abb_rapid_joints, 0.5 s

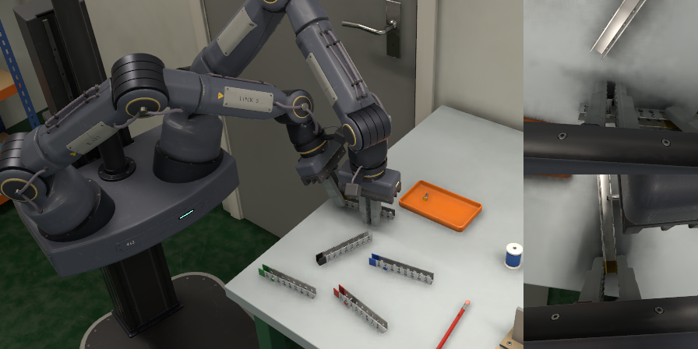R joints -52 72 16 67 -57 50 69, 412 313 17, 40 18 -90, 40 -92 0, 13. L joints 13 35 4 91 -30 55 -58, 497 316 15, -2 3 -100, -91 -41 0, 8. Torso joints 477. Camera 1279 -368 945, -69 40 -61, 57 81 -12
T_ROB_R: MoveAbsJ [-51.5,72.4,16.4,67.1,-56.6,50.2,69.4], vmax, fine, tool0;
T_ROB_R: g_MoveTo 13.5;
T_ROB_L: MoveAbsJ [13.3,34.9,4.5,91.2,-30.0,55.0,-57.7], vmax, fine, tool0;
T_ROB_L: g_MoveTo 8.4;
Set_torso [477.1];

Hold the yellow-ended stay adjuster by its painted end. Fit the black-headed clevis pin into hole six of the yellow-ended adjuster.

T_ROB_R: MoveAbsJ [-51.5,72.4,16.5,67.1,-56.5,50.2,69.4], vmax, fine, tool0;
T_ROB_R: g_MoveTo 0.3;
T_ROB_L: MoveAbsJ [14.4,34.1,4.3,91.8,-30.3,54.4,-59.2], vmax, fine, tool0;
T_ROB_L: g_MoveTo 0.0;
